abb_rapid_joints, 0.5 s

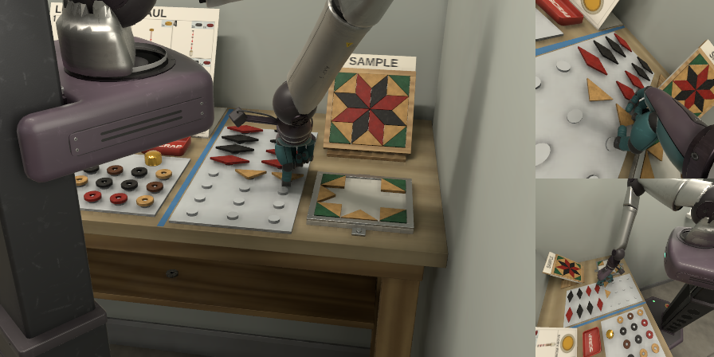R joints 31 85 36 108 -2 -20 -76, 458 120 5, 0 0 -100, 68 74 0, 17, tips 17 24 106, 17 67 107, 6 43 72, -10 40 64, -22 39 58. Torso joints 900. Base. Camera -315 -735 608, 57 68 -46, 76 -65 0
MoveAbsJ [31.3,84.6,35.6,107.6,-1.9,-20.4,-76.1], vmax, fine, tool0;
g_MoveTo 16.6;
Set_thumb [16.9,23.8,106.3];
Set_index [17.2,67.5,107.4];
Set_middle [6.3,43.3,71.9];
Set_ring [-10.1,40.5,63.8];
Set_little [-21.6,39.4,57.6];
Set_torso [900.3];
Set_base [0.0,0.0,0.0];

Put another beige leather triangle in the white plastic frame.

MoveAbsJ [34.9,80.4,36.4,105.3,-2.7,-12.2,-75.4], vmax, fine, tool0;
g_MoveTo 14.8;
Set_thumb [16.9,24.6,106.0];
Set_index [17.2,65.1,106.9];
Set_middle [6.3,43.3,69.8];
Set_ring [-10.2,41.2,61.7];
Set_little [-21.4,39.3,57.2];
Set_base [-0.1,0.0,0.0];
